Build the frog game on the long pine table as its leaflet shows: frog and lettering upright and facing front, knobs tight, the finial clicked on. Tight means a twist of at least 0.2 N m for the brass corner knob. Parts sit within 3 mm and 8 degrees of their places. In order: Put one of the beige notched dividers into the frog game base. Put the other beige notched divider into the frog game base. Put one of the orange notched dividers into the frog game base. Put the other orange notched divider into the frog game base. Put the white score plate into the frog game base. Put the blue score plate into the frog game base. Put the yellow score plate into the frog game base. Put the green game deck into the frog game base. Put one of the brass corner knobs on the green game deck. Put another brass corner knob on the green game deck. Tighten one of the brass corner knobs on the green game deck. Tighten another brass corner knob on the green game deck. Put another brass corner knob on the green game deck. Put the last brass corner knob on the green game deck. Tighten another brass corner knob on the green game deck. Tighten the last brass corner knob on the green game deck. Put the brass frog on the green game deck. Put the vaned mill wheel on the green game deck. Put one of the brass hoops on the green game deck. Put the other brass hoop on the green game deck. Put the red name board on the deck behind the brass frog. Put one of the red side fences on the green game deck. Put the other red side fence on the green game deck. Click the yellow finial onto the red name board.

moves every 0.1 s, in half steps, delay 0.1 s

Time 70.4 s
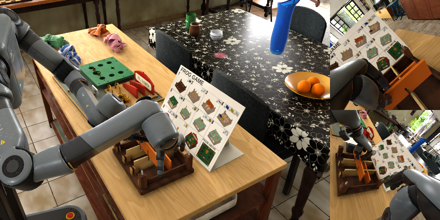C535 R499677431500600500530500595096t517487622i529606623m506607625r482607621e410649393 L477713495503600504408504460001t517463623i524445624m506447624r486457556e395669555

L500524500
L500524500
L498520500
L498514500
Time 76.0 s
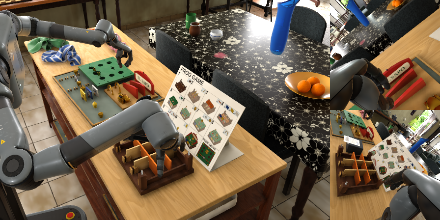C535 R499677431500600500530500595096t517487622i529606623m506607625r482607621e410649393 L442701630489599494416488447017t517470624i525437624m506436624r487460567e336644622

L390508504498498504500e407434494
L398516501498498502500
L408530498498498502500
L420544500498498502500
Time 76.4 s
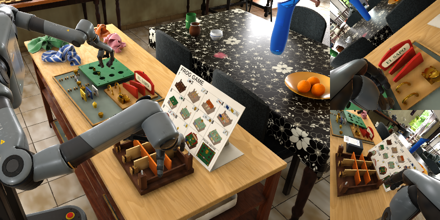C535 R499677431500600500530500595096t517487622i529606623m506607625r482607621e410649393 L416703631488599493417486446017t517470624i525437624m506436624r487460567e311630620

L438558502
L454568501498500502500
L472570502
L484568501
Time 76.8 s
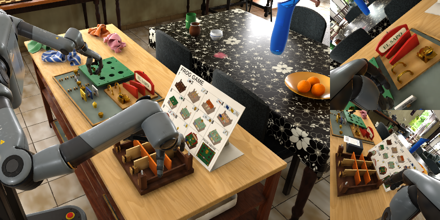C535 R499677431500600500530500595096t517487622i529606623m506607625r482607621e410649393 L404714631487599491418485445017t517470624i525437624m506436624r487460567e304633616

L492560501
L498546500
L500526498
L498508498
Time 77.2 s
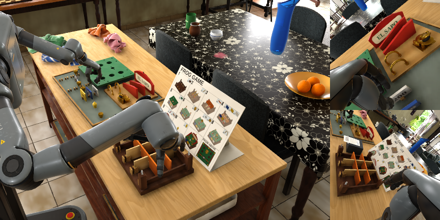C535 R499677431500600500530500595096t517487622i529606623m506607625r482607621e410649393 L402727631487599491418484445017t517470624i525437624m506436624r487460567e305641614

hold
hold
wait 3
L500498502
hold
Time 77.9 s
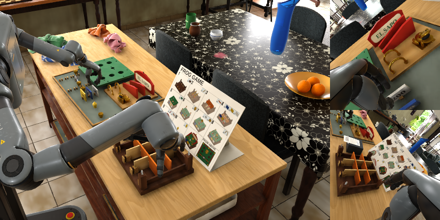C535 R499677431500600500530500595096t517487622i529606623m506607625r482607621e410649393 L402728631487599491418484445017t517470624i525437624m506436624r487460567e305642613

hold
hold
Le509480513
Le520454527
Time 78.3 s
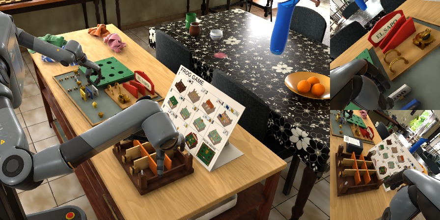C535 R499677431500600500530500595096t517487622i529606623m506607625r482607621e410649393 L402728632487599491418484445017t517470624i525437624m506436624r487460567e305640614

L502500498e528440532
Le532440530
Le534444526
L500500500e536450522
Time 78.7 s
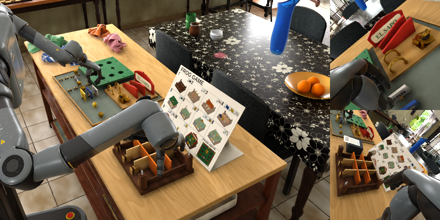C535 R499677431500600500530500595096t517487622i529606623m506607625r482607621e410649393 L402728631487599492418484445017t517470624i525437624m506436624r487460567e310630619

Le535456518
Le531462514
hold
hold
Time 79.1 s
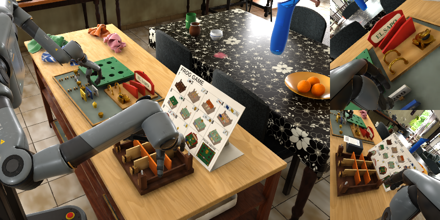C535 R499677431500600500530500595096t517487622i529606623m506607625r482607621e410649393 L402728632487599492418484445017t517470624i525437624m506436624r487460567e318620623

hold
L498512500
L498526498498498500500
L500532498
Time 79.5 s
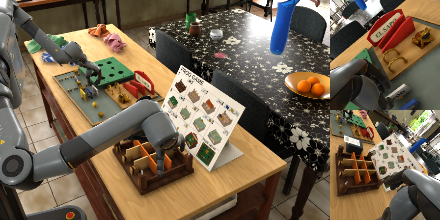C535 R499677431500600500530500595096t517487622i529606623m506607625r482607621e410649393 L402731631487599491418484445017t517470624i525437624m506436624r487460567e317623623

L500530500
L500516500
hold
hold
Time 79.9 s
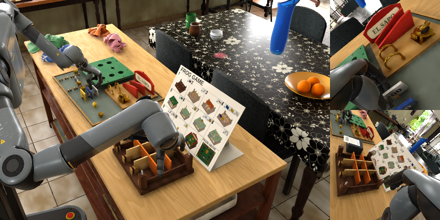C535 R499677431500600500530500595096t517487622i529606623m506607625r482607621e410649393 L402735631487599490418484445017t517470624i525437624m506436624r487460567e317627623

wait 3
Lt500494500i500504500m500504500
hold
Li500504500m500504500
Lt500495500i500504500m500504500
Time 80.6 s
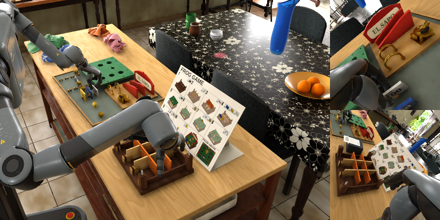C535 R499677431500600500530500595096t517487622i529606623m506607625r482607621e410649393 L402735631487599490418484445008t517465624i525440624m506440624r487460567e317627623

Lt500495500i500504500m500504500
Lt500495500i500504500m500504500
Lt500498499i500501500m500501500
Lt501491496i500503498m500503498r500500499
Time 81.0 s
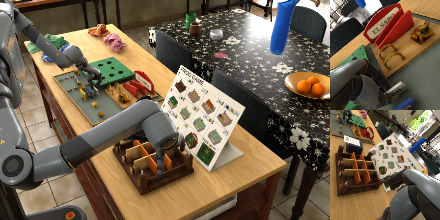C535 R499677431500600500530500595096t517487622i529606623m506607625r482607621e410649393 L402735631487599490418484445004t517463625i524443625m506443625r487460567e317627623

Lt502484493i499507497m500506496r500500497
Lt502480492i499510496m500508496
Lt502482493r500500497
Lr500500497
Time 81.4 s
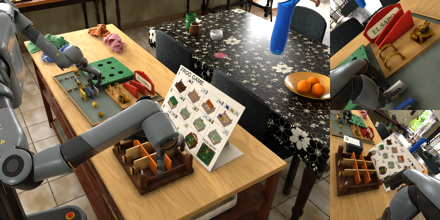C535 R499677431500600500530500595096t517487622i529606623m506607625r482607621e410649393 L402735631487599490418484445001t517460623i524442624m506443624r487460564e317627623

Lr500500497
Lr500500497
hold
L500492500r500500497
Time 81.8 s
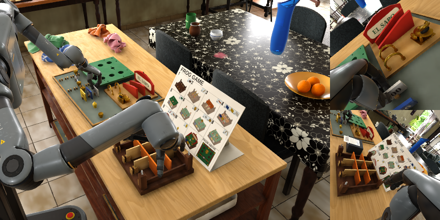C535 R499677431500600500530500595096t517487622i529606623m506607625r482607621e410649393 L402735631487599490418484445001t517460623i524443624m506443624r487460560e317627623

L500474500
L498452500
L498432500r500499498
L505420492
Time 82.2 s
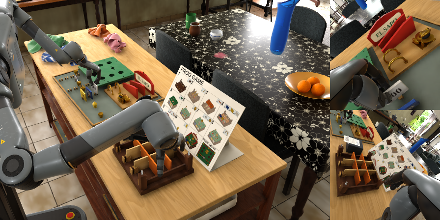C535 R499677431500600500530500595096t517487622i529606623m506607625r482607621e410649393 L401725632487599491418484444001t517460623i524442624m506443624r487459558e318616623

L518414477
L537426457502502500500m500508496r500498499
L554452436
L563474425502500498500
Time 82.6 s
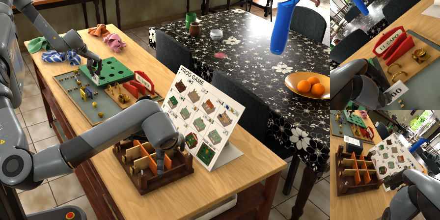C535 R499677431500600500530500595096t517487622i529606623m506607625r482607621e410649393 L407711625487599492418485445001t517460623i524442624m506443624r486458556e324600623

L563490419
L564498417502502498500
L568500417502504496500
L570498415
